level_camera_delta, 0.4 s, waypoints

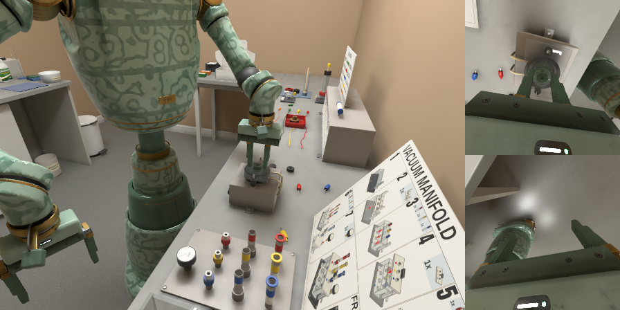R -326 446 319, 0 100 0, -71 0 -70, 110. L 78 367 620, 0 100 0, -96 0 30, 33. Base. Camera 1282, 1 48 88, 100 -2 0

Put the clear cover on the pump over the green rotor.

R500500500 L501500501500500500513
